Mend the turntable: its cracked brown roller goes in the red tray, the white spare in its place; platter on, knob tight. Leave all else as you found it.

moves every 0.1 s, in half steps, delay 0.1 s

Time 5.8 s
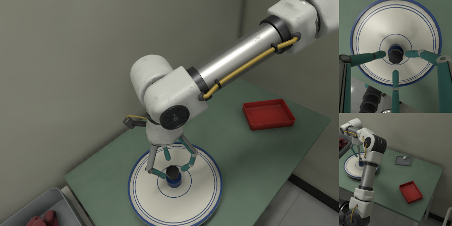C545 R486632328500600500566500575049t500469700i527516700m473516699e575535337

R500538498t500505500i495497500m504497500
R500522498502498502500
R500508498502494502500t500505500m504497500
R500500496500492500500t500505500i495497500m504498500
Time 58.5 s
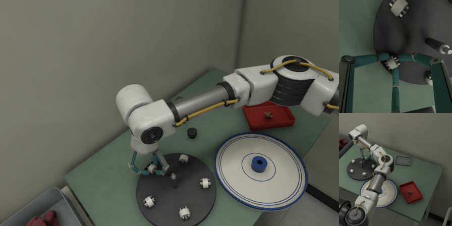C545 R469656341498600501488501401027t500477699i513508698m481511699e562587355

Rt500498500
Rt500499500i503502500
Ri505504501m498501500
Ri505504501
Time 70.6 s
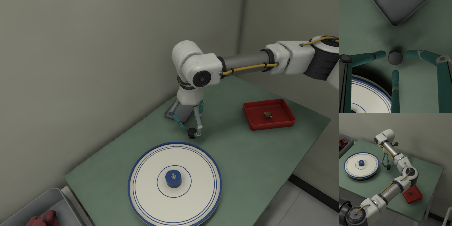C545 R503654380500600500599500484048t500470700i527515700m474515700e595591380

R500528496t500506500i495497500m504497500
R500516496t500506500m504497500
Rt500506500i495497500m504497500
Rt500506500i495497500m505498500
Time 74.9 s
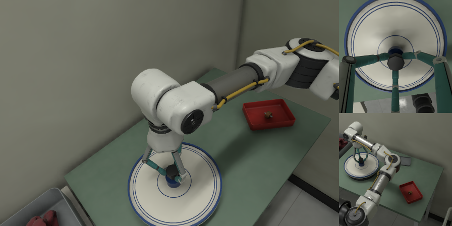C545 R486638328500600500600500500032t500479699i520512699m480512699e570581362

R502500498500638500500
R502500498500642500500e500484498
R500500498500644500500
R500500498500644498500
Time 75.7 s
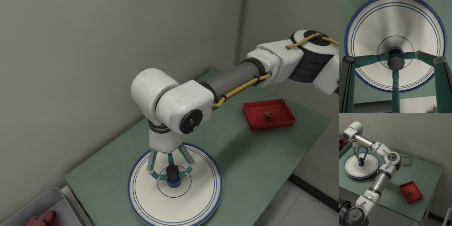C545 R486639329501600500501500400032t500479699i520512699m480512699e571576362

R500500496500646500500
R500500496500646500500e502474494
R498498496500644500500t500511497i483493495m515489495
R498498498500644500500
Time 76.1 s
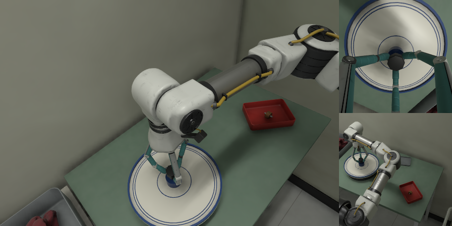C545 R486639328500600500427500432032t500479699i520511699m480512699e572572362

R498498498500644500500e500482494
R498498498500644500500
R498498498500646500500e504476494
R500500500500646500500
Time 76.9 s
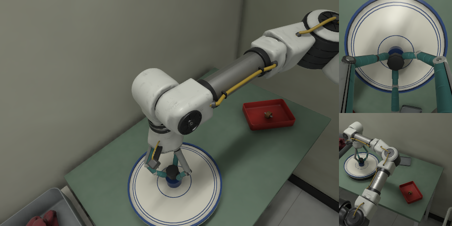C545 R486639328500600499437501578032t500478699i520511699m480511699e573564359

R500498500500642500500e505466486
R500498500500632500500m516491495
R500498500502616500500
R500498498502578500500
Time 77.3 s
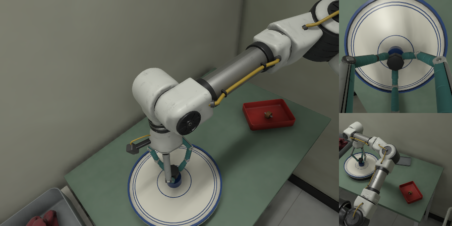C545 R486639328500600499512501599032t500478699i519511699m479511699e574558357

R500498498500542500500
hold
hold
hold
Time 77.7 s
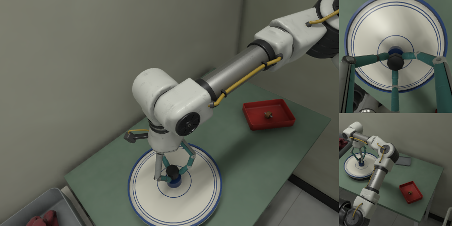C545 R486639328500600499545501589032t500478699i519511699m479511699e574555356

hold
R502498498502502500500t500506499i492497498m509496498
Rt500499500i500500501m500500501
R502498498502500500500i501501500m499500500
R500500498500490500500t500499500i501501500m499501500
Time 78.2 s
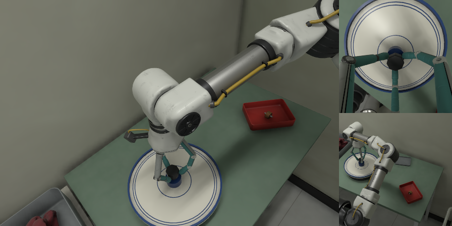C545 R486639328500600500546500589035t500476700i521512700m478511700e574555356

R500500498500462500500t500499499i501501499m498501499
R500500498500430500500t500498500i502502500m498502500e494520508
R500498498500398500500t500494500i505503500m496503500
R502498496500376500500t500494500
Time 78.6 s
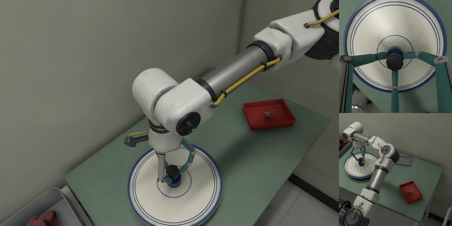C545 R486639329500600500523500597040t500474699i522513699m476512699e574557356

R500498498500364500500t500496500m498502500e493536514
R500500498500360500500
R500498498500358500500t500501500
R500498496500358500500e494534510
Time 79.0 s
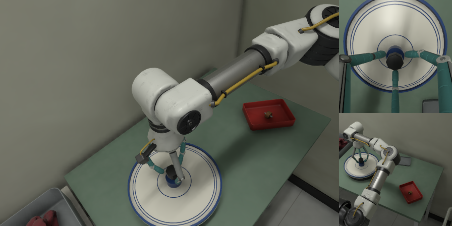C545 R486639329500600499450500587048t500469699i526515699m474515700e573562359

R500496496500356500500
R500498496500356500500e494528506
R500498496500356500500
R500498496500358500500
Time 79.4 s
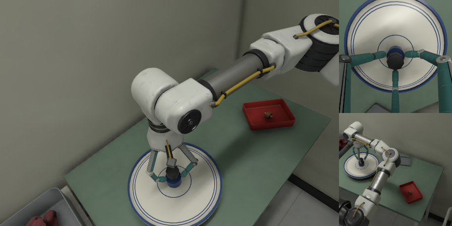C545 R486639329500600499403500522048t500470699i526515699m474515700e573567360

R500498498500358502500e494528506
R500498498500358500500
R500498498500356500500e496520502
R500498496500356500500
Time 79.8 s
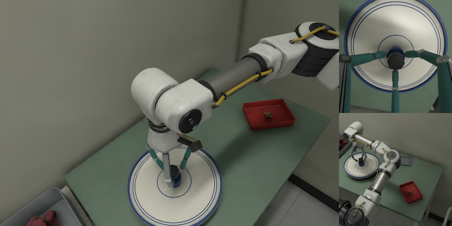C545 R486639329500600500417500445048t500470699i526515699m474515700e572571361

R500498496500356500500
R502498496500358502500e496522504
R502498496500358502500
R502498498502358502500
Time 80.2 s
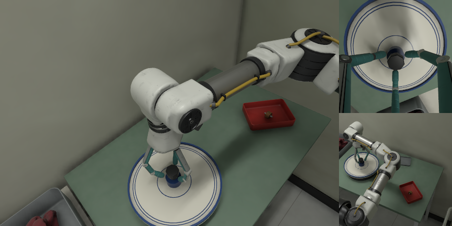C545 R486639328500600500483500401048t500470699i526515699m474515700e571575362

R500498498502358500500e496518500
R500498498502356500500
R500498496500356500500
R500498496500356500500e500514502
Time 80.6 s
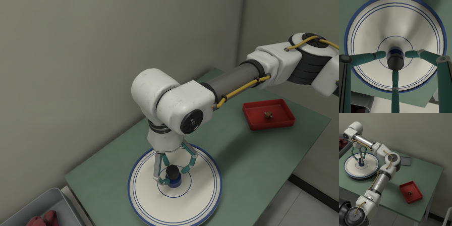C545 R486639329500600500560500420048t500470699i526515699m474515700e571578362

R500498496500358500500
R500498498500360500500
R500498496500370500500
R500498498500388500500t500503500i498498500m503499500e500514502
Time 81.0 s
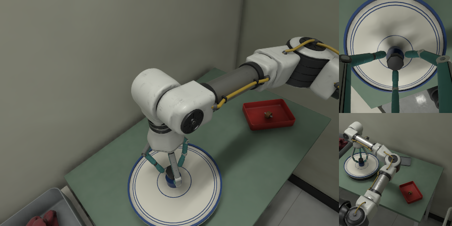C545 R486638328500600500599500488048t500470699i526515699m474515700e570580362

R500498498500426502500t500505500i496497500m505498500
hold
R500498498500492500500t500505500i496498500m504497500
R500498496500510500500t500505500i496498500m504497500
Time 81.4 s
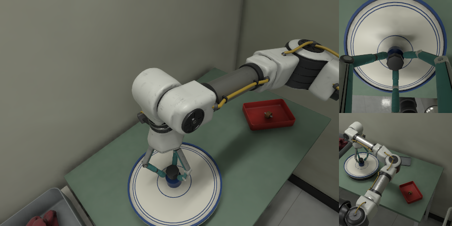C545 R486638329499600500596501529039t500474699i522513699m478513700e570582363

R500498496500538500500t500505500i496498500m500499500
R502498496500568500500t500499500i496498500
R502498498500598500500t500503499i496498499m505496498e498490498
R500498498500618498500t500508498i491495497m512493497
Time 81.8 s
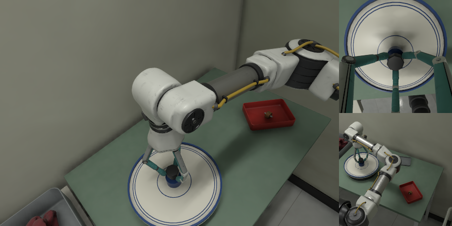C545 R486638329500600500600500505035t500476700i520511700m478513700e570582363

R500498496500630500500t500510497i489495496m513492496
R500498496502634500500e500484496
R500498498502636500500i488495496
R500498498500638498500i487495496m511491496
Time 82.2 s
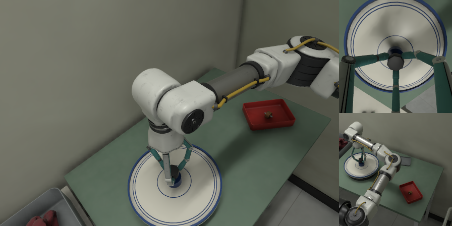C545 R486639329500600500578500438033t500478699i520510699m480513699e571580363

R500498498500638500500t500509498e502486498
R500498498500638500500m512490496
R500498498500638500500i486495496e502482498
R500498498500638500500t500510497i484494495m514489495
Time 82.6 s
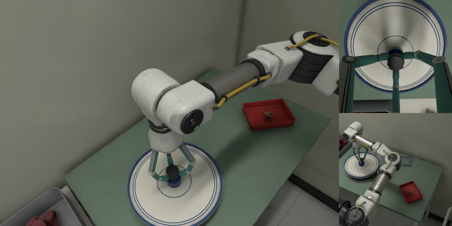C545 R486639328500600500511500401032t500478699i520511699m480513699e571577362

R498498498500638500500t500512497i483493495m515488495
R498498498500636500500e502480496
R498498498500636500500
R498498498500638500500
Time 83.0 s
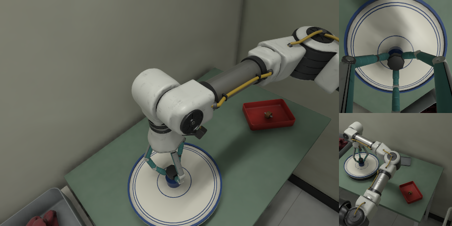C545 R486639328500600500438500422032t500478699i520511699m481512699e572574362

R498498498500638500500e500480494
R500498498500638500500
R500498498500638500500i482494494m514489495e506476496
R500498500500638500500
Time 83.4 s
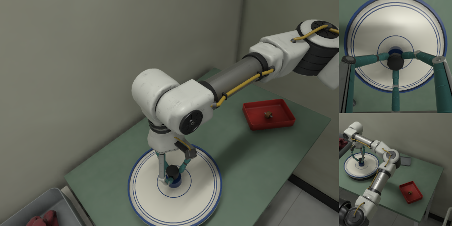C545 R486639328500600500401500488032t500478699i520510699m480512699e572570361

R500498500500638500500e502474492
R500498500500636500500
R500498500500636500500
R500498500500638500500e502472488
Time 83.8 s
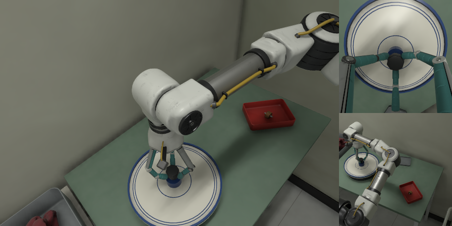C545 R486639328500600500421500561032t500478699i520510699m480512699e573566360

R500498500500638500500
R500498500500638500500
R500498500500638500500e499472486
R502498500500636500500
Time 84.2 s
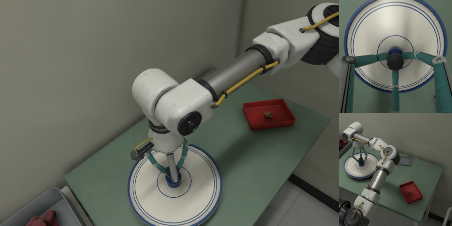C545 R486639328500600500488500599032t500478699i519510699m480511699e574561358

R502498498500624500500e501466482
R502498498500608500500i483495495
R502498498500572500500
hold
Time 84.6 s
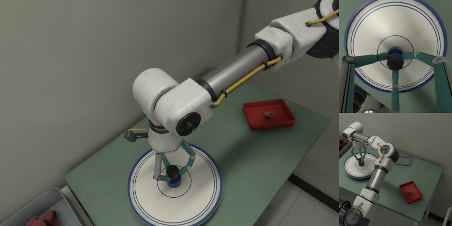C545 R486639328499600500553501585032t500478699i519511699m480511699e574555356

hold
hold
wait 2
R502498498500502500500t500506498i492497498m508495498
R502498498500504500500t500501500i500500501m500500501
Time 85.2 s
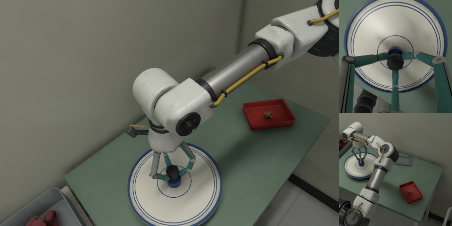C545 R486639328499600500562501579032t500478699i519511699m480511699e574554355

R502498498502500500500t500499500i501501500m499500500
R500498498502490500500t500499500i501501500m499501500
R500500496500462500500t500498499i501502499m498501499
R500500496500432500500t500498500i502502500m498502500
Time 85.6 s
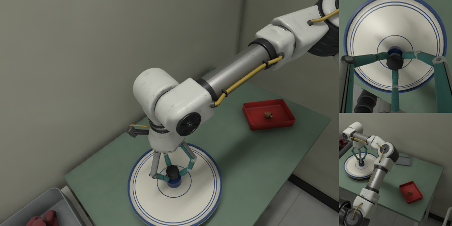C545 R486639329499600500561500579036t500475700i521511699m478512700e574554355

R500498498500402500500t500494500i505503500m496503500e496526512
R500498498500382500500t500495500
R500496496500370500500t500497500
R500498498500364500500i502501500
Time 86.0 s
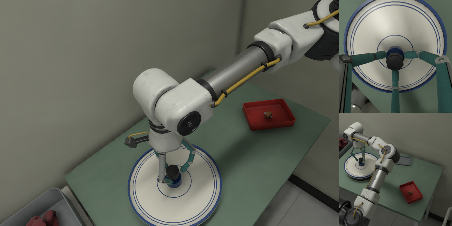C545 R486639328500600500518501598046t500470699i525514699m474515700e574558357

R500498498500362500500e492538512
R500498498500362500500
R500498496502362502500e494528508
R500498496500362502500
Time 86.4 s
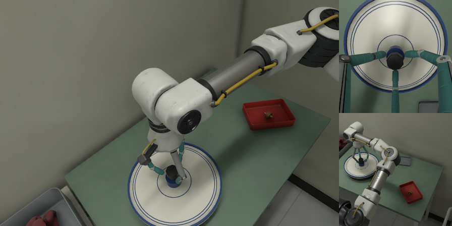C545 R486639329500600499444501583048t500469699i526515699m474515700e573564359

R500498496500362500500e496526506
R500498496500362500500
R500498496502362500500
R500500496502362500500e494528504
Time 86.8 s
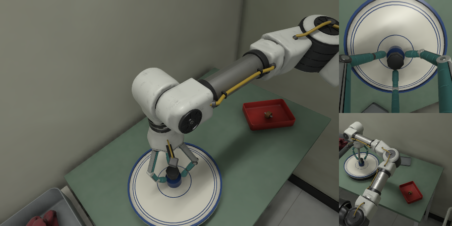C545 R486639329500600499402500519048t500469699i526515699m474515700e573568361

R500500498500362500500
R500498498500362500500e494522502
R502498496500362500500
R502498498502362500500
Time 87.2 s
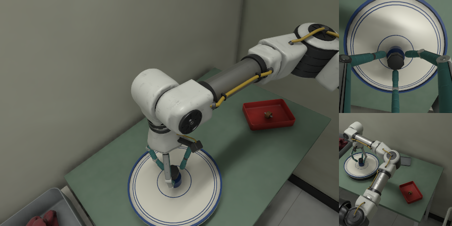C545 R486639328500600499417500444048t500469699i526515699m474515700e572572362

R500498498500362500500e496520502
R500498498500364500500
R500498498500364500500
R500498496500362502500e496518502
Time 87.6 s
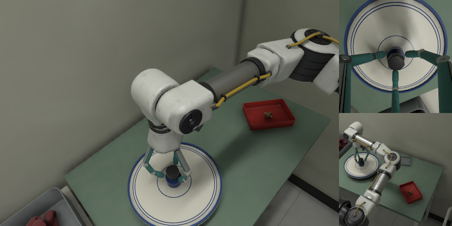C545 R486639329501600500481500402048t500469699i526515699m474515700e571576362

R500498496500362502500
R500498496502362500500
R500498498502362500500e496518500
R500498496500362500500
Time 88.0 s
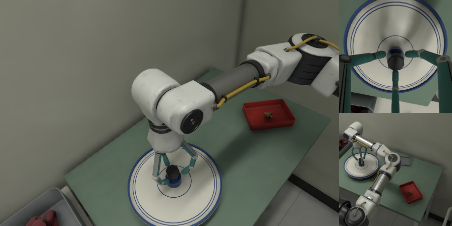C545 R486639329500600500556500417048t500469699i526515699m474515700e571579363

R502498496500362500500e500512502
R502498498500364500500
R500498498500374502500
R500498498500392500500t500503500i498499500m503498500
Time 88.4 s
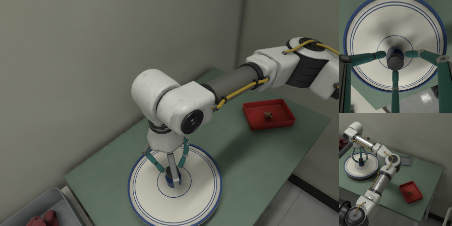C545 R486639329500600500598500481048t500469699i526515699m474515700e570581363

R500498498500430500500t500505500i496498500m505497500
hold
R500498496500492500500t500505500i496498500m505497500
R500498496500510500500t500505500i496498500m505497500e502494500
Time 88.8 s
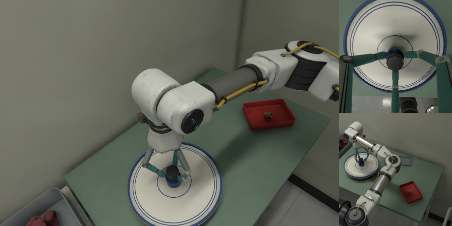C545 R486639329500600500596500528040t500474699i523514699m478513700e570583363

R500498496500538500500t500505500i496498500m501500499
R500498498502568500500t500499500i496498500m500500499
R502500498502598500500t500503499i498498499m505496498
R502498498500618500500t500507498i493496498m511492497e502490500
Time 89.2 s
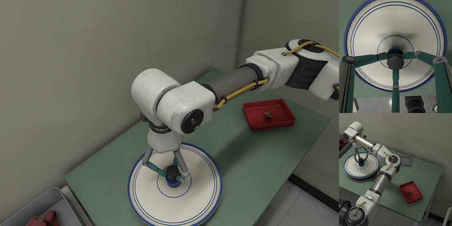C545 R486639328500600500599500512035t500477700i520512700m479513700e570581363

R500498496500630500500t500510497i490495497m514490496
R500498498500636500500i489496497m512491496
R500498498500636500500e500486498
R500498498500638500500
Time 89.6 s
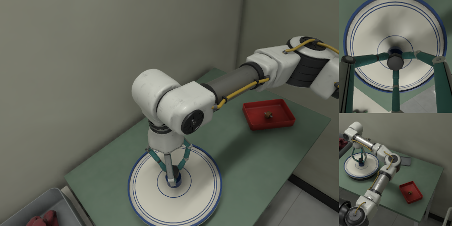C545 R486639328500600500584500445033t500478699i520511699m480513699e571580363

R500498498500638500500m511490497
R500498498500638500500e498486496
R500498498500636500500
R498498498500636500500t500509498i487495496m513489496e498480494
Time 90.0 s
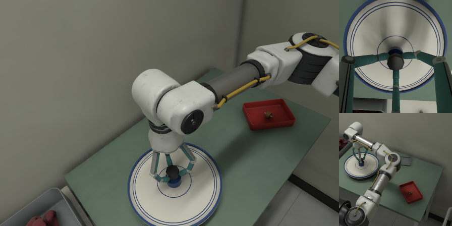C545 R486639328500600500521500402033t500478699i520511699m480513700e571577363

R498498498500638500500t500511497i485494495m514487494
R498498498500638500500t500512497i483493495m516486494
R498498498500638498500i483494495e502484496
R500498498500638498500m515487495
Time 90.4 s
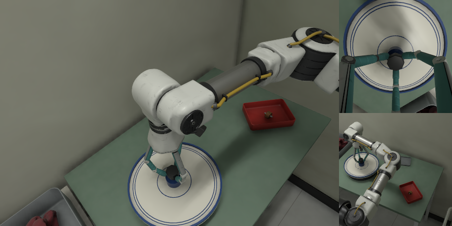C545 R486639328500600500446500416032t500478699i520511699m481512699e572574362

R500498498500638500500e502474494
R500498500502636500500
R500498500500636500500
R500498500500636500500e502478494
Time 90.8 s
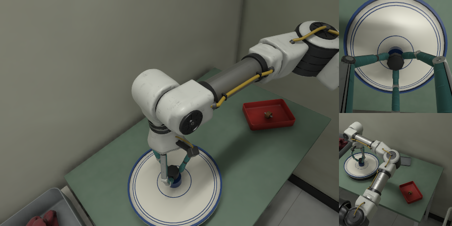C545 R486639328500600500402500478032t500478699i520511699m481512700e572570361

R500498500500638500500
R500498500500638500500
R500498500500638500500e502476492
R500498500500638500500
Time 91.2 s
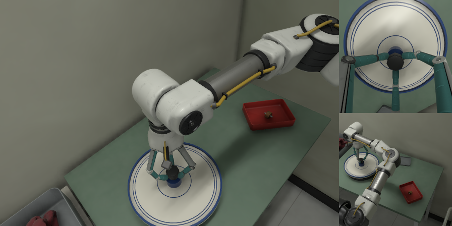C545 R486639328500600500415500553032t500478699i519511699m481512700e573567360

R502498500500638498500
R502498498500638498500e503470486
R502498498500636500500
R502498498500634500500e501462482
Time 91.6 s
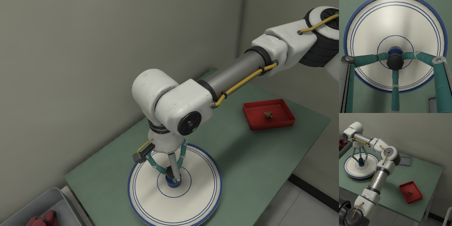C545 R486639328500600499478501597032t500477699i519511699m480511700e573562359

R502498498500624500500
R502498498500608500500t500511497i485496495m513488495
R502498498500574500500t500510497i487497496m512489495
Ri488498497m511490496
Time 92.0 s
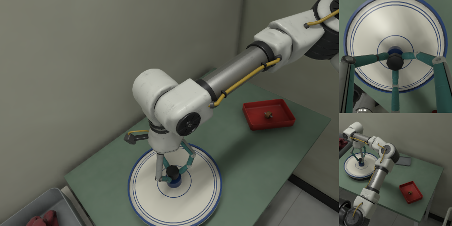C545 R486639329500600500547500588032t500477699i519511699m480511700e574556356

Rt500509498i490497497m511491496
Rt500511497i488496496m513490495
Rt500512497i487495496m515490495
Rt500513496i485494495m517489494
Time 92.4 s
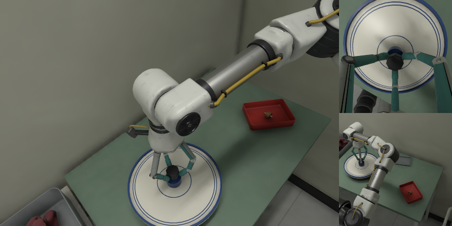C545 R486639329499600500562501579032t500477699i518511699m479511700e574555356

Rt500507499i492497498m508494498
R502498496502502500500t500499500i500501500m499500500
Ri501501500
R500498496500498500500t500498500i501501500m498501500
R500498496500476500500t500498500i501501500m498501500
R500498498500446500500t500497500i502502500m497501500
